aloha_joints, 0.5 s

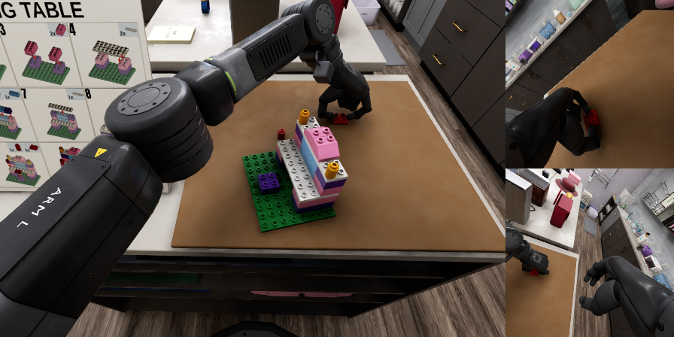R joints 157 50 -104 96 -85 99 -120, 480 -287 314, 0 0 -100, 94 -35 0, 27, tips 15 25 125, 24 67 125, 6 68 126, -10 40 66, -22 39 59. L joints 100 -16 -78 27 107 -70 -51, 601 -178 9, 1 0 -100, -1 100 0, 16, tips 17 -25 107, 18 -67 108, 6 -45 63, -10 -41 57, -21 -40 52. Torso joints 167. Base. Head 2 42. Camera 170 0 387, 60 3 -80, 3 -100 -1
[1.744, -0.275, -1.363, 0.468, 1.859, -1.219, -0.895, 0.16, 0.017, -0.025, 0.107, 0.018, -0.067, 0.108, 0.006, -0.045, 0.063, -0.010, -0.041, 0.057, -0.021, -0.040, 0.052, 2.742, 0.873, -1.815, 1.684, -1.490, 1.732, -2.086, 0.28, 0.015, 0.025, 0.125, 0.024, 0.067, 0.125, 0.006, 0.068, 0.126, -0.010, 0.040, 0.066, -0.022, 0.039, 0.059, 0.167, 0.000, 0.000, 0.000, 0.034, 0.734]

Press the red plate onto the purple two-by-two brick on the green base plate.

[1.848, -0.106, -1.453, 0.816, 1.873, -1.144, -0.546, 0.00, 0.018, -0.037, 0.102, 0.020, -0.055, 0.102, 0.006, -0.045, 0.063, -0.010, -0.043, 0.056, -0.021, -0.041, 0.051, 2.744, 0.872, -1.814, 1.683, -1.489, 1.734, -2.086, 0.29, 0.016, 0.025, 0.125, 0.024, 0.067, 0.125, 0.006, 0.068, 0.126, -0.010, 0.040, 0.066, -0.021, 0.039, 0.059, 0.166, 0.000, 0.000, 0.000, 0.035, 0.734]
